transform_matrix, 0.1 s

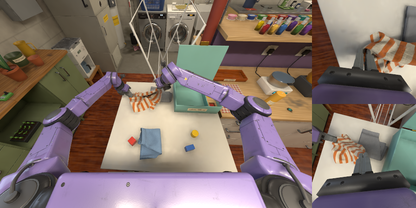R 585 -27 182, 47 20 -86, 41 -91 1, 2. L 648 201 19, 12 -34 -93, -34 -90 28, 11. Base. Head 0 55. Camera 121 0 652, 57 0 -82, 0 -100 0
right matrix: 0.782 0.407 0.472 0.585 0.352 -0.914 0.204 -0.027 0.514 0.006 -0.858 0.182; gripper: 0.002
left matrix: 0.934 -0.335 0.121 0.648 -0.279 -0.899 -0.337 0.201 0.222 0.281 -0.934 0.019; gripper: 0.011
base: 0.000 0.000 0.000
head: -0.001 0.959

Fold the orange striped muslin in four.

right matrix: 0.797 0.378 0.471 0.561 0.327 -0.926 0.190 -0.019 0.508 0.002 -0.862 0.181; gripper: 0.001
left matrix: 0.936 -0.333 0.114 0.631 -0.279 -0.899 -0.337 0.205 0.214 0.284 -0.935 0.015
head: 0.001 0.959
